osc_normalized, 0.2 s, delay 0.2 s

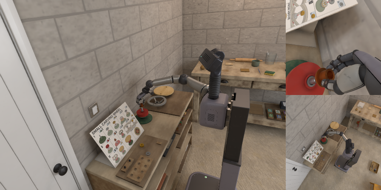R 662 -102 166, 0 0 -100, 79 62 0, 17, tips 12 24 104, 20 54 105, 4 53 105, -9 37 47. Base. Camera -53 1057 976, 45 -76 -47, -88 -46 -11

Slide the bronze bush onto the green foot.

[0.008, -0.011, -0.040, 0.030, -0.025, 0.000, 0.94, 0.000, 0.000, 0.000, 0.000, 0.000, 0.000, 0.000, 0.000, 0.000, 0.000, 0.000, 0.000, 0.000, 0.000, 0.000]
